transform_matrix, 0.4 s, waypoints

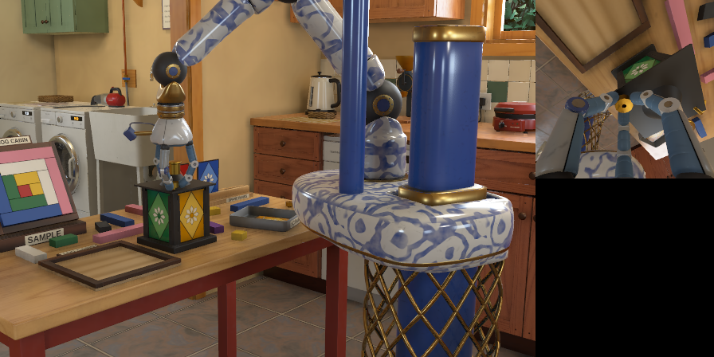R 217 442 162, 9 -3 -100, 75 -65 9, 20, tips 0 -18 146, 15 9 146, -17 8 146. Base. Camera -1143 913 441, 87 -46 -19, -46 -89 0
matrix: 0.651 0.753 0.095 0.217 0.758 -0.651 -0.032 0.442 0.038 0.092 -0.995 0.162; gripper: 0.020; thumb: 0.000 -0.018 0.146; index: 0.015 0.009 0.146; middle: -0.017 0.008 0.146
base: 0.000 0.000 0.000

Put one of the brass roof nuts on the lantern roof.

matrix: 0.995 -0.013 0.102 0.219 -0.009 -0.999 -0.033 0.441 0.102 0.032 -0.994 0.161; gripper: 0.005; thumb: 0.000 -0.009 0.142; index: 0.005 0.005 0.142; middle: -0.007 0.001 0.141
